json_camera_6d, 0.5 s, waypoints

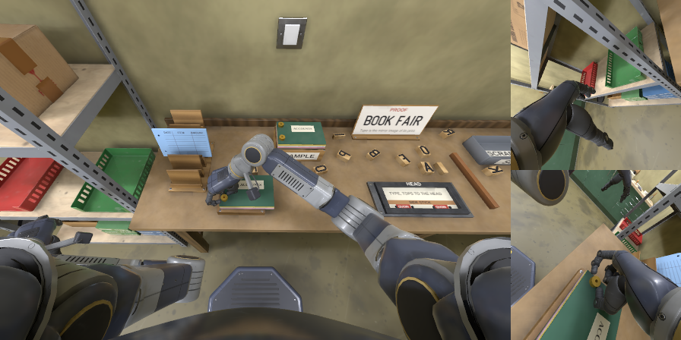R -103 93 624, 0 56 83, -99 13 -9, 9, tips 5 31 106, 30 63 109, 6 45 69, -10 42 62, -22 40 56. L -543 200 519, -34 58 74, 51 78 -37, 96, tips 15 12 123, 21 -106 124, 4 -106 125, -13 -107 122, -28 -104 102. Base. Head 0 56. Camera 628, 0 -56 -83
{"right": {"position": [-0.103, 0.093, 0.624], "rotation": [0.161, 0.817, -0.554, -0.987, 0.133, -0.091], "gripper": 0.009, "thumb": [0.005, 0.031, 0.106], "index": [0.030, 0.063, 0.109], "middle": [0.006, 0.045, 0.069], "ring": [-0.010, 0.042, 0.062], "little": [-0.022, 0.040, 0.056]}, "left": {"position": [-0.543, 0.200, 0.519], "rotation": [0.789, -0.254, 0.559, 0.511, 0.776, -0.369], "gripper": 0.096, "thumb": [0.015, 0.012, 0.123], "index": [0.021, -0.106, 0.124], "middle": [0.004, -0.106, 0.125], "ring": [-0.013, -0.107, 0.122], "little": [-0.028, -0.104, 0.102]}, "base": [0.000, 0.000, 0.000], "head": [0.001, 0.977]}

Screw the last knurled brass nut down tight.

{"right": {"position": [-0.103, 0.093, 0.624], "rotation": [0.161, 0.817, -0.553, -0.987, 0.133, -0.091], "gripper": 0.000, "thumb": [0.013, 0.040, 0.104], "index": [0.024, 0.053, 0.105], "middle": [0.006, 0.045, 0.068], "ring": [-0.010, 0.042, 0.062], "little": [-0.022, 0.040, 0.057]}, "left": {"position": [-0.543, 0.200, 0.519], "rotation": [0.789, -0.254, 0.559, 0.511, 0.776, -0.369], "gripper": 0.096, "thumb": [0.015, 0.012, 0.123], "index": [0.021, -0.106, 0.124], "middle": [0.004, -0.106, 0.125], "ring": [-0.013, -0.107, 0.122], "little": [-0.028, -0.104, 0.102]}, "base": [0.000, 0.000, 0.000], "head": [0.001, 0.977]}
